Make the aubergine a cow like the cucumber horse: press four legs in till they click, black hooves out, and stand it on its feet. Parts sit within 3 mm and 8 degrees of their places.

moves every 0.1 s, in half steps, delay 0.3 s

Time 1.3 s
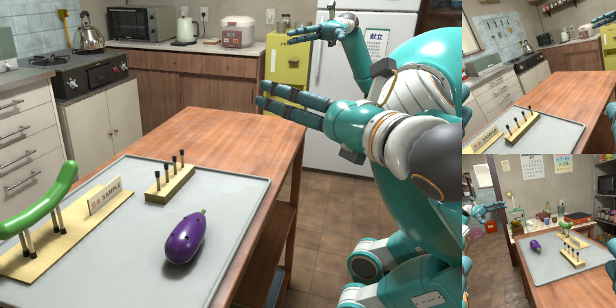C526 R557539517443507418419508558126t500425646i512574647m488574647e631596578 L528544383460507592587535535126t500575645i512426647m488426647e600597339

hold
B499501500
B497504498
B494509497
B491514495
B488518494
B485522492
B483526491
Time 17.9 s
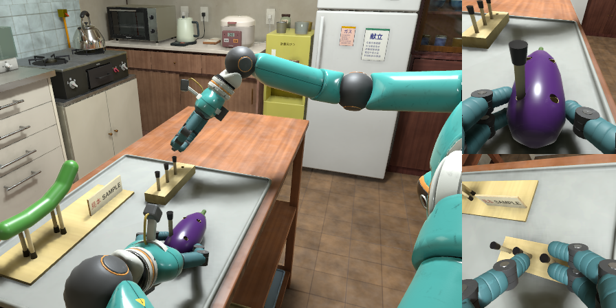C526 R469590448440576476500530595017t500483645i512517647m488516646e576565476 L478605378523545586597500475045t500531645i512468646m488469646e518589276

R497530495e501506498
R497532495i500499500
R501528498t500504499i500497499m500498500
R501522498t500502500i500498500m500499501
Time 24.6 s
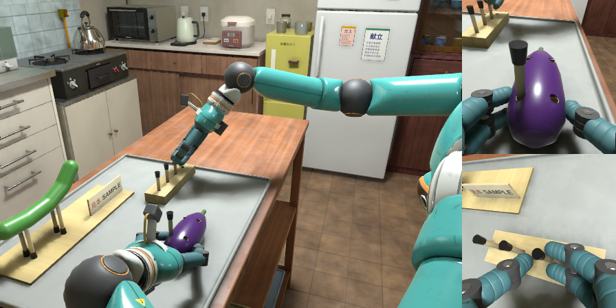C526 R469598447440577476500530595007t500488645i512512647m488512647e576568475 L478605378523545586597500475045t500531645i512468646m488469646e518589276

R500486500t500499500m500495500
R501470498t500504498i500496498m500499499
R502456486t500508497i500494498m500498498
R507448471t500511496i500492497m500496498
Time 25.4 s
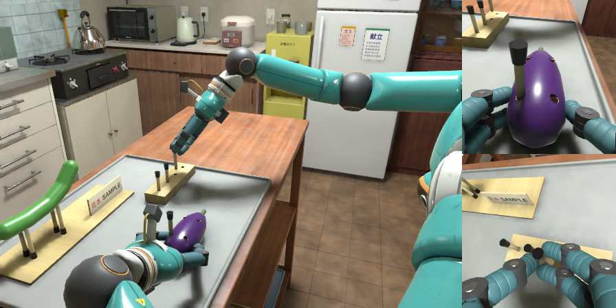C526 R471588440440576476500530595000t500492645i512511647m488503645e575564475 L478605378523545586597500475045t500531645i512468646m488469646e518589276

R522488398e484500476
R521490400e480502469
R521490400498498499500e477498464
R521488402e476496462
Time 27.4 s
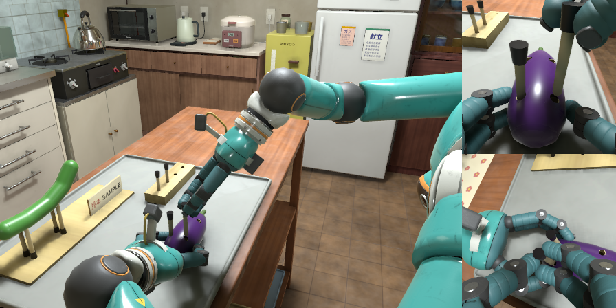C526 R484587378438574474496530595000t500492645i512511648m488503644e563565452 L478605378523545586597500475045t500531645i512468646m488469646e518589276

R500516500
R500514500
Rt500505498i500488495
hold
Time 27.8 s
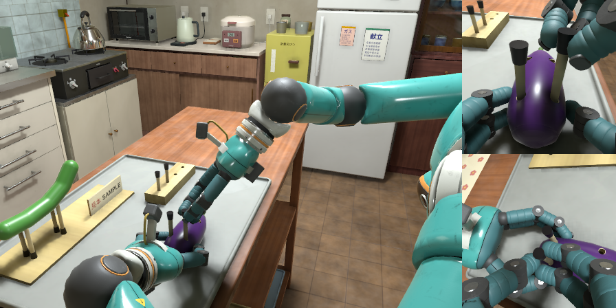C526 R484590378438574475496529596000t500492645i512511648m488503644e563567452 L478605378523545586597500475045t500531645i512468646m488469646e518589276

hold
R500502500t500503499i500494498
Rt500501500i500501500m500501500
Rt500499500i500502500m500502500
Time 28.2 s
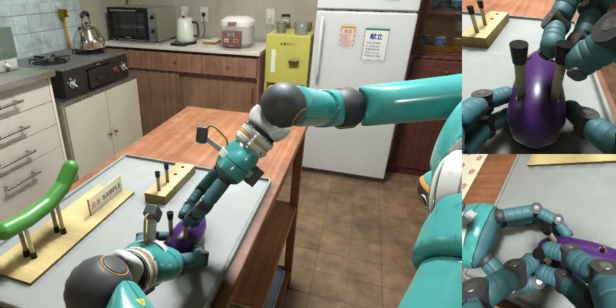C526 R484591378438574475496529596000t500492645i512510647m488503644e563568452 L478605378523545586597500475045t500531645i512468646m488469646e518589276

Rt500498500i500503500m500503501
R502490501t500496499i500503499m500504500
R503480503t500493500i500506500m500508501
R503474503i500504499m500509501e498482508
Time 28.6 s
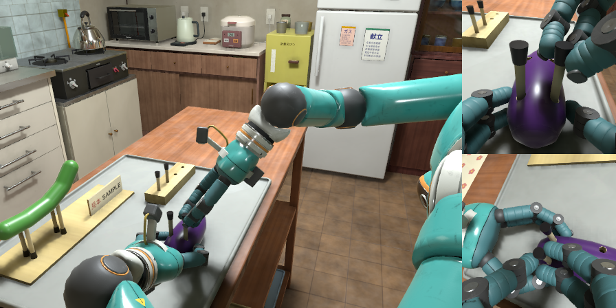C526 R484591378438574475496529596002t500490645i512513648m488505644e563568452 L478605378523545586597500475045t500531645i512468646m488469646e518589276

R503478503i500502500m500508502e498482506
R501486502t500498500
Ri500499500m500503501
hold
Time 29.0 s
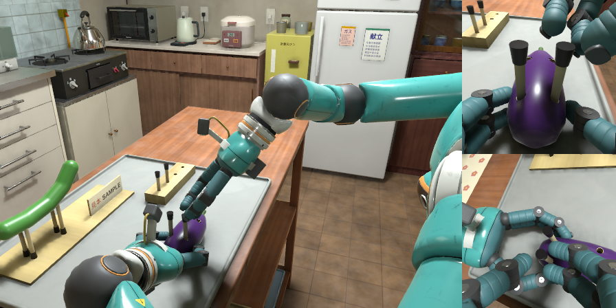C526 R485587379438574475496529596015t500484645i512517647m488513646e563565453 L478605378523545586597500475045t500531645i512468646m488469646e518589276

hold
R490504514
R482508526
R485518521
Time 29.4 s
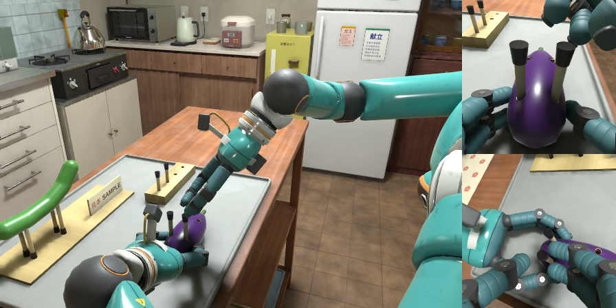C526 R485586379438574475496529596016t500483645i512517647m488516647e563564453 L478605378523545586597500475045t500531645i512468646m488469646e518589276

R494526507
R498530499
R501536498500500500500
R502536501
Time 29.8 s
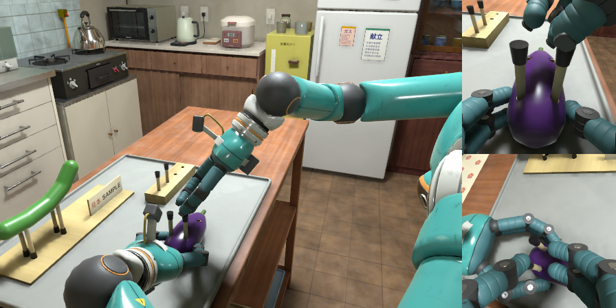C526 R482589382437574475495529596017t500482645i512517647m488516647e564566454 L478605378523545586597500475045t500531645i512468646m488469646e518589276

hold
Rt500505500
R498528506t500506500
R498526506t500507500
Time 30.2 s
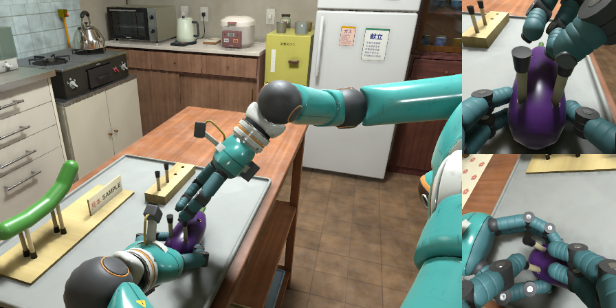C526 R483590381436572473494531595021t500478646i512517647m488516647e565569454 L478605378522545586597500475045t500531645i512469646m488469646e518589276

R499514504t500509499 L501500504498500499500
R498498506t500509499e494482498
R494482521t500508499e496474507
R486470542t500506499e499472516
R480474567502502499500t500501499
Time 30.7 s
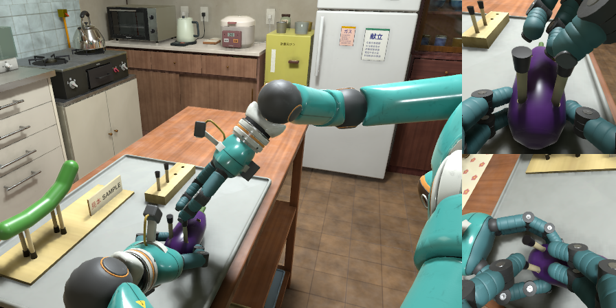C526 R483590382437572473495531595018t500481646i512517647m488516647e564567454 L478605378522545586597500475045t500531645i512469646m488469646e518589276

R476488587501502498500t500497500
R473500596499502498500t500495501
R473500596
R474500594501502498500t500498500e519492535
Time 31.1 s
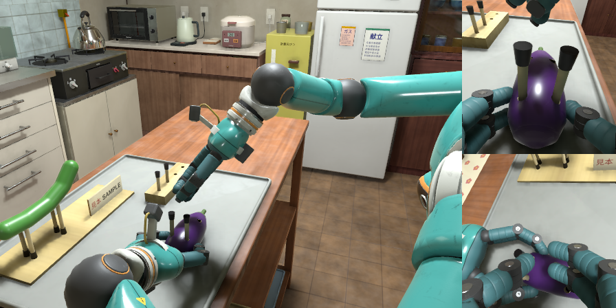C526 R479585393438574475496529596012t500487645i512517647m488516647e566564461 L478605379522545586597500475045t500531645i512469646m488469646e518589276

R473500596501502498500e516488530
R473500596501502498500e513490525
R474504594499502498500
R476506587
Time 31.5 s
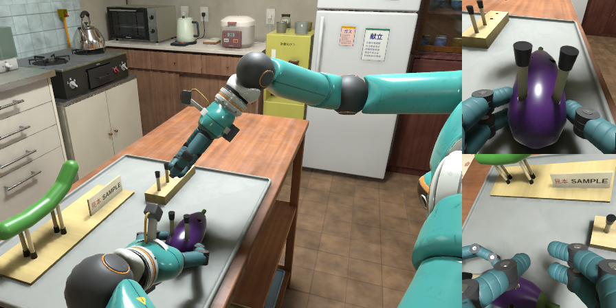C526 R473585414439575475498530595017t500483646i512517647m488516647e570563468 L478605379522546586597500475045t500531645i512469646m488469646e518589276

R479512577
R485520550
R493524525501502498500
R498516508
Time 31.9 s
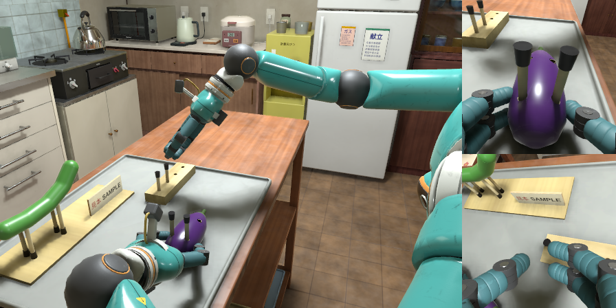C526 R468586434440576475499531595017t500482645i512517647m488516647e572562471 L478605379522546586597500475045t500531645i512469646m488469646e518589276

hold
hold
hold
R499510498
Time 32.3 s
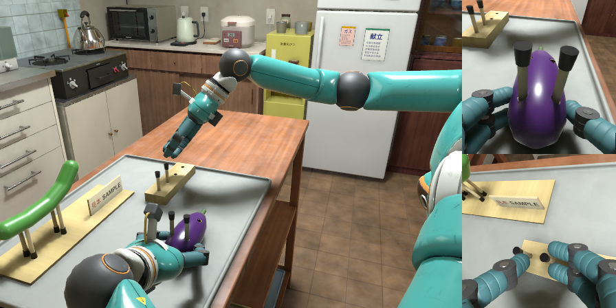C526 R466590439440576476500531595017t500482645i512517647m488516647e572563471 L478605379522546586597500475045t500531645i512469646m488469646e518589276

R497520495
R495530494
R495532496502500501500i500499499
R499530498t500503499i500496499m500497499
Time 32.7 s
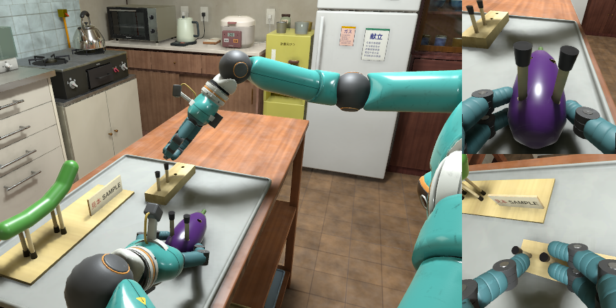C526 R466592438440576476500530595017t500482645i512517647m488516647e572564471 L478605379522546586597500475045t500531645i512469646m488469646e518589276

R500522500t500502500i500498500m500499500
R500512500t500502499i500498499m500498499
Rt500505499i500496499m500496499
Rt500501500i500499500m500499500
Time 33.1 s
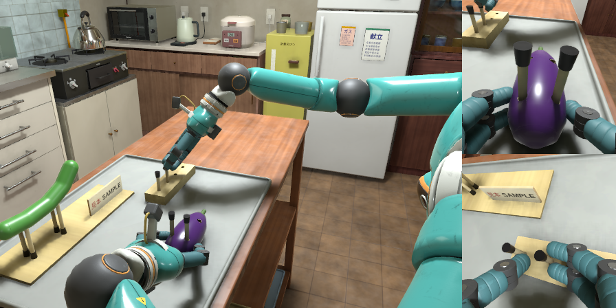C526 R466598438440576476500530596013t500484645i512514646m488515646e572568470 L478605379522546586597500475045t500531645i512469646m488469646e518589276

Rt500503500i500498500m500498500
Rt500501501i500498501m500498501
Rt500503501i500497501m500497501
R500502500t500503501i500496501m500496501
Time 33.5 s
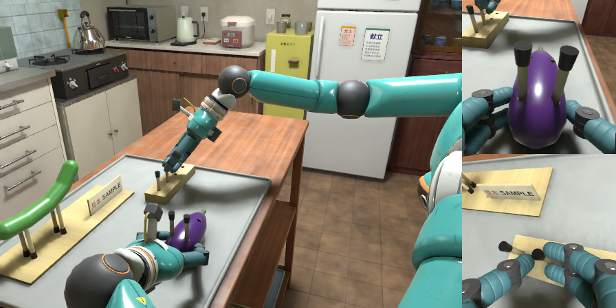C526 R466598438440576476500530596009t500487644i512512646m488513646e572568470 L478605379522546586597500475045t500531645i512469646m488469646e518589276

Rt500502500i500498500m500495500
R500500500t500499500i500500499m500494500
R500486500t500503499i500497499m500498499
R501470498t500506498i500494498m500498498
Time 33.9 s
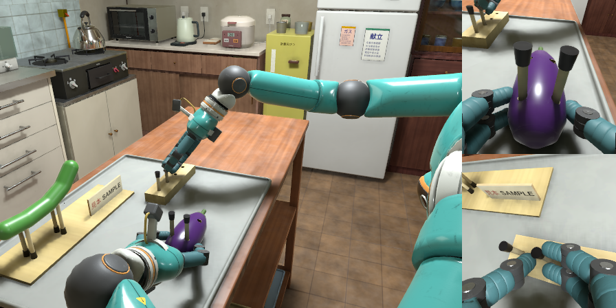C526 R466598438440576476500530596004t500489646i512510647m488509647e572568470 L478605379522546586597500475045t500531645i512469646m488469646e518589276

R503456489t500510496i500492497m500496497e496472505
R509450476i500491497
R520458447499500502500
R530474419499502502500i500490496
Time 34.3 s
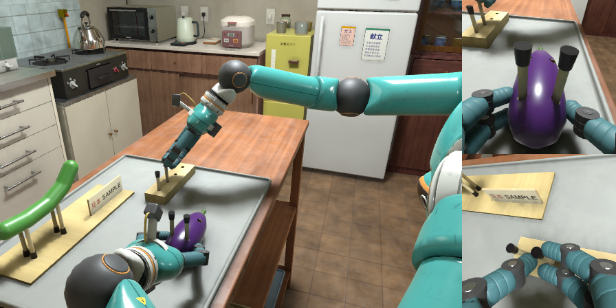C526 R466593437440576476500530596000t500491645i512510647m488505645e572565470 L478605379522546586597500475045t500531645i512469646m488469646e518589276

R536484406499502502500t500506498
R535484404499502502500
R534486406498502501500e487496480
R534486406498502501500e484492476
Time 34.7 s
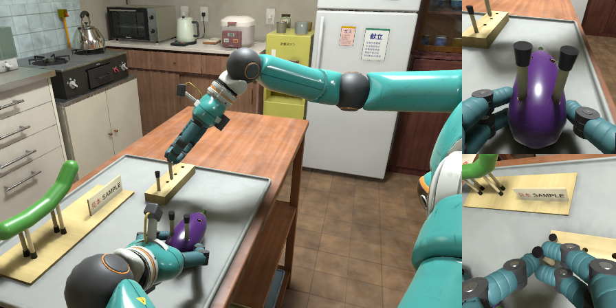C526 R472586421438575477501530595000t500492645i512510647m488503644e571564470 L478605379522546586597500475045t500531645i512469646m488469646e518589276

R535490412499502502500
R530496421
R518506447
R509520471500500500500
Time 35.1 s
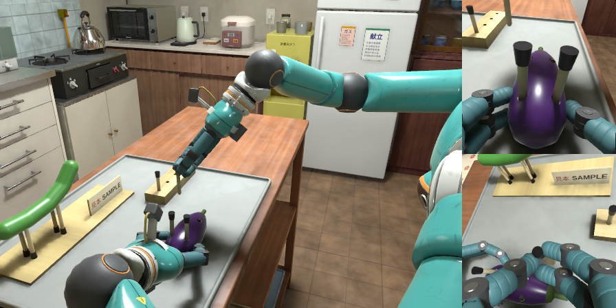C526 R480583401437574478502530595000t500492645i512510647m488503644e568563465 L478605379522546586597500475045t500531645i512469646m488469646e518589276

R503516490
hold
hold
R500500500
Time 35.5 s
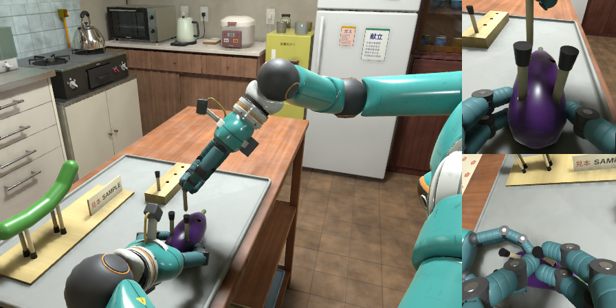C526 R483585394436574478502530595000t500492645i512510647m488503644e566565461 L478605379522546586597500475045t500531645i512469646m488469646e518589276

R500502500
R500504500499500504500
R502508499498500506500
R502510501498500506500
R502512501498500506500
R500518500
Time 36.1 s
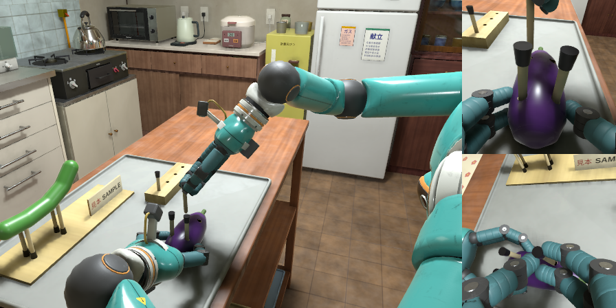C526 R483586394435573477502531595000t500492645i512510647m488503644e567567462 L478605379522546586597500475045t500531645i512469646m488469646e518589276

R500520500
R498516499
R498514499e503502503
hold
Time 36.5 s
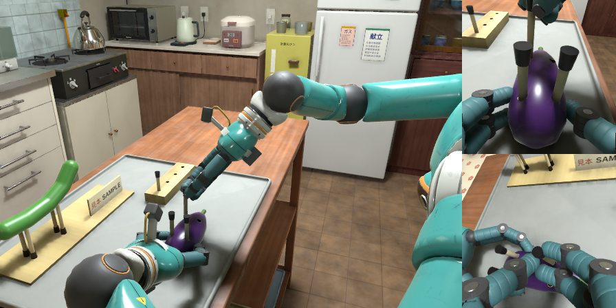C526 R483589394433570477501532595000t500492645i512510647m488503644e568570462 L478605379522546586597500475045t500531645i512469646m488469646e518589276

hold
hold
R500502500t500503499i500494498
Rt500501500i500499500m500499500
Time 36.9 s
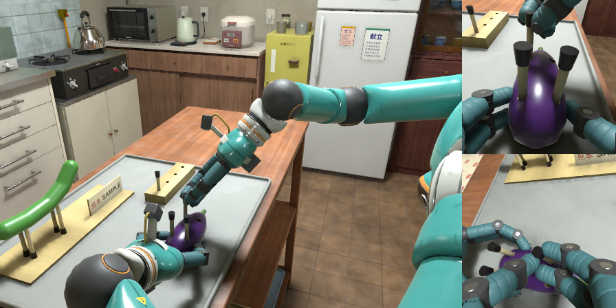C526 R483591393433570477501532595000t500492645i512510647m488503644e569570463 L478605379522546586597500475045t500531645i512469646m488469646e518589276

R500502500t500499500i500502500m500502500
R500500500t500497499i500503499m500503500
R501492502t500496499i500503499m500505500
R503482503t500493500i500506500m500509501
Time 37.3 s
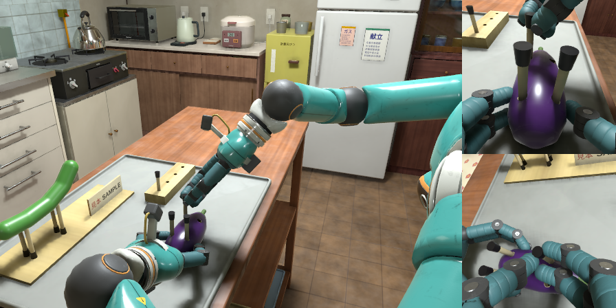C526 R483591393433570477501532595000t500491646i512512648m488503644e569570463 L478605379522546586597500475045t500531645i512469646m488469646e518589276

R503476505i500504500m500509502
R503478505t500496501m500508502
R501488502i500500499
R500496500t500499500
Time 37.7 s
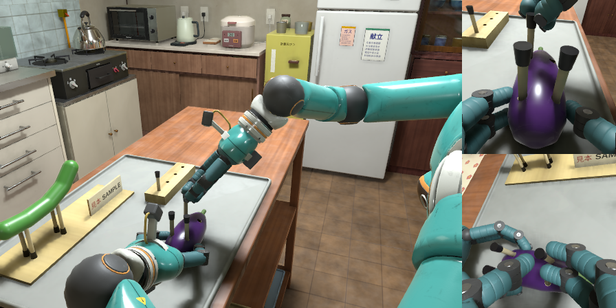C526 R483588394433570477501532595012t500485645i512517647m488511645e569569463 L478605379522546586597500475045t500531645i512469646m488469646e518589276

Rt500499500
Rm500501500
R499500502
R492502514
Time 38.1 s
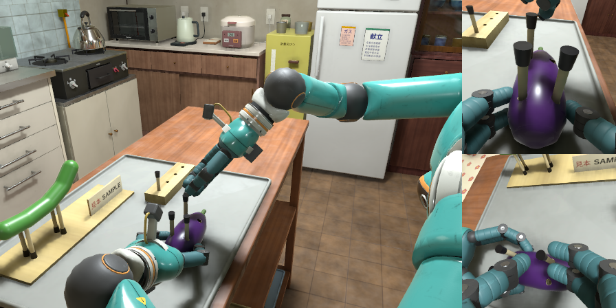C526 R484587394433570477501532595016t500483645i512517646m488515646e568568463 L478605379522546586597500475045t500531645i512469646m488469646e518589276

R482506524
R487518517
R494528505
R498532499e506514502
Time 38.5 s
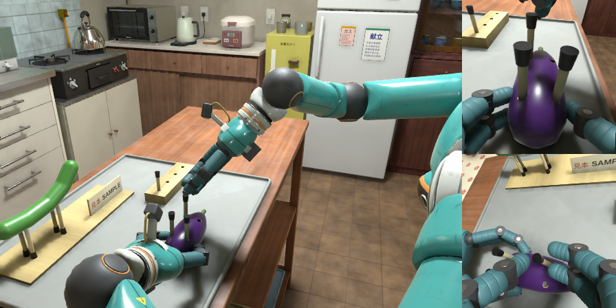C526 R482587397433570477501532595017t500482645i512517646m488516646e569568464 L478605379522546586597500475045t500531645i512469646m488469646e518589276

R500534500e504512501
R499534502
hold
hold
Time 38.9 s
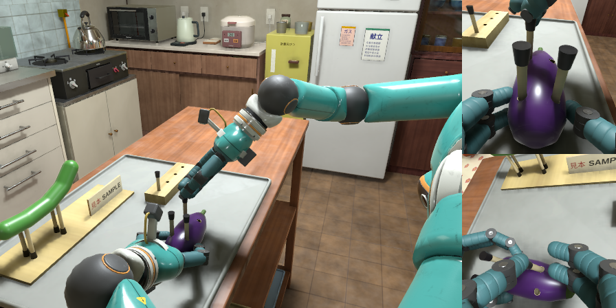C526 R481590398431569476500533594018t500481645i512517646m488516646e570570465 L478605379522546586597500475045t500531645i512469646m488469646e518589276

Rt500503500
R500528500
R500516500t500503501
R499502502t500503501
R489482516t500503501
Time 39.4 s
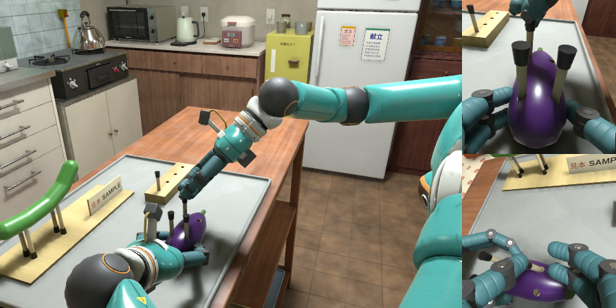C526 R481590398431568475500534594018t500481645i512517646m488516646e570571465 L478605379522546586597499475045t500531645i512469646m488469646e518589276

R479466535505500497500
R466470559504498495500
R458486577502498492500t500499499e502470513
R453498586502498494500e502474513
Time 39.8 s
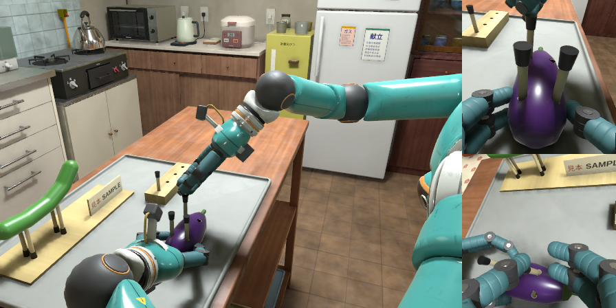C526 R479587401433571477501532595016t500484646i512517646m488516646e569567465 L478605378523546586597500475045t500531645i512469646m488469646e518589276

R452500584502496494500
R456506579502498494500t500499500
R463510568501498496500
R476520545501498496500
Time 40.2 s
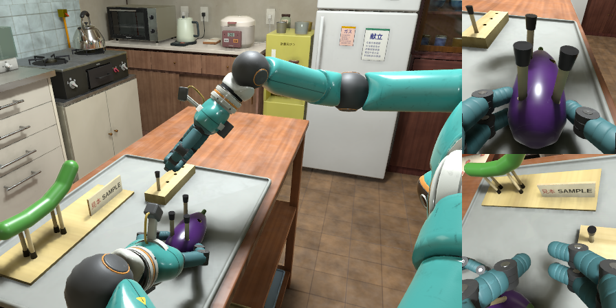C526 R469585419438574476500530595016t500483645i512517646m488516646e569562467 L478605379522546586597500475045t500531645i512469646m488469646e518589276

R487524521
R494518505
R499508502
hold
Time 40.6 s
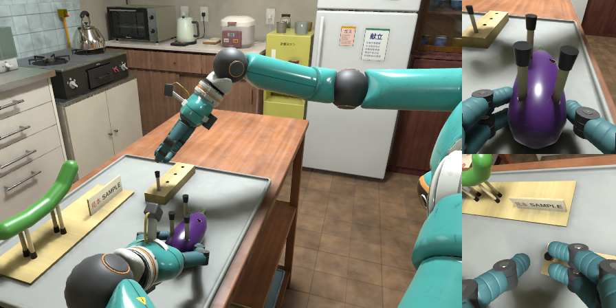C526 R463589429440576476500530595017t500483645i512517646m488516646e568561465 L478605379522546586597500475045t500531645i512469646m488469646e518589276

hold
R499510498
R497520495
R495528494
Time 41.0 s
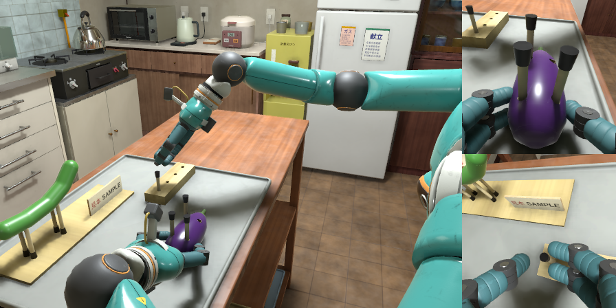C526 R463590429440576476500530595017t500483645i512517646m488516646e568561465 L478605379522546586597500475045t500531645i512469646m488469646e518589276

R497532497t500502500i500498500m500498500
R499530498t500503499
R498522499t500502500
R498512499t500502499i500498499m500498499
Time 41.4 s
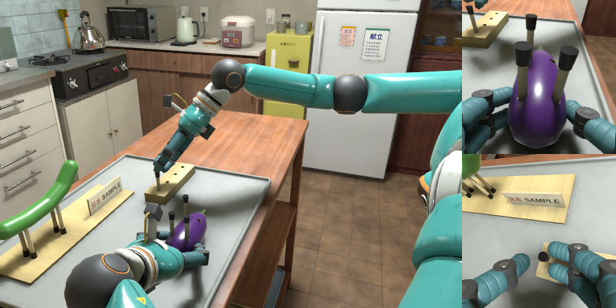C526 R463595429440576476500530595016t500483645i512516646m488516646e568564464 L478605379522546586597500475045t500531645i512469646m488469646e518589276

Rt500499500i500501500m500501500
Rt500499501i500500501m500500501
Rt500499501i500500501
Rt500503500i500497500m500497500
